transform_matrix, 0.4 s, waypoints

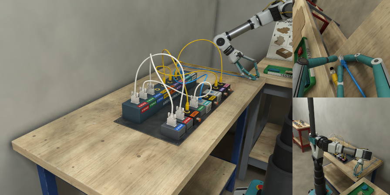R 287 -394 14, -73 -21 -65, 63 17 -76, 19, tips 0 -17 200, 14 6 199, -15 6 199. Base. Camera -24 1142 532, 52 -75 -41, -82 -58 0
matrix: -0.268 0.631 -0.728 0.287 0.963 0.173 -0.205 -0.394 -0.003 -0.756 -0.655 0.014; gripper: 0.019; thumb: 0.000 -0.017 0.200; index: 0.014 0.006 0.199; middle: -0.015 0.006 0.199
base: 0.000 0.000 0.000

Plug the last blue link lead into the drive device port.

matrix: -0.269 0.632 -0.727 0.286 0.963 0.174 -0.205 -0.394 -0.003 -0.756 -0.655 0.011; gripper: 0.000; thumb: 0.000 -0.018 0.199; index: 0.000 0.002 0.198; middle: -0.001 0.002 0.198
